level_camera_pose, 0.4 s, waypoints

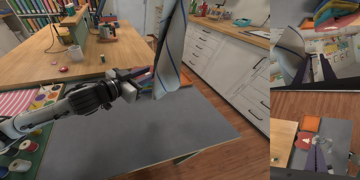R 80 -3 297, 24 91 33, 31 25 -92, 2. L 63 237 332, 73 14 67, -67 -4 74, 32. Base. Head 0 46. Camera 1257, 0 72 70, 100 0 0
R520499324524591533531525408002 L516559333573514567433496574032 B500500500 E500500

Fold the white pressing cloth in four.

R520499324524591533531525408000 L516560334 E500501
